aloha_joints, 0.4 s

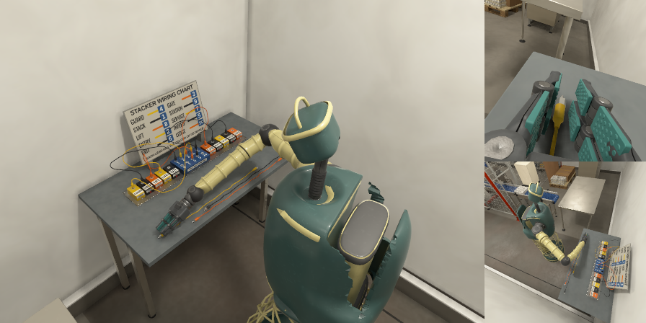R joints 79 37 71 102 -14 -10 84, 710 108 890, 14 91 -38, 99 -15 0, 22. Torso joints 724. Base. Camera -202 829 2212, 42 -65 -63, -83 -55 1
[1.375, 0.638, 1.235, 1.786, -0.247, -0.172, 1.472, 0.19, 0.724, 0.000, 0.000, 0.000]

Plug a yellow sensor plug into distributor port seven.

[1.341, 0.637, 1.257, 1.771, -0.303, -0.177, 1.504, 0.19, 0.724, 0.000, 0.000, 0.000]
